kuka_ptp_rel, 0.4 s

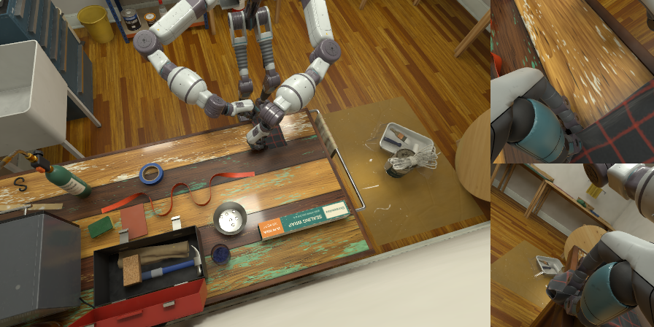R joints 81 67 -69 105 130 -52 -81, 605 -216 32, 2 37 -93, 0 93 37, 0, tips 21 54 151, 30 70 154, 6 69 152. L joints 102 -1 -78 59 75 -78 -33, 780 -212 30, 1 38 -93, 0 93 38, 0, tips 22 -50 152, 32 -67 155, 6 -63 153. Torso joints 389. Base. Camera 1421 -489 1192, -43 13 -90, 28 96 0

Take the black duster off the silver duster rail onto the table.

R: PTP_REL {A1 0.00, A2 0.45, A3 0.30, A4 -0.07, A5 0.39, A6 -0.48, A7 -0.30}
R: GRIP(26.6)
R: SET_thumb({thumb_x -2.9, thumb_y -40.8, thumb_z 11.4})
R: SET_index({index_x 0.5, index_y 25.7, index_z 7.1})
R: SET_middle({middle_x -0.5, middle_y 15.3, middle_z 3.9})
L: PTP_REL {A1 0.93, A2 -0.48, A3 -1.25, A4 -0.54, A5 1.26, A6 0.64, A7 0.29}
L: GRIP(26.8)
L: SET_thumb({thumb_x -2.1, thumb_y 39.8, thumb_z 10.0})
L: SET_index({index_x 0.6, index_y -31.8, index_z 7.1})
L: SET_middle({middle_x -0.3, middle_y -21.9, middle_z 4.4})
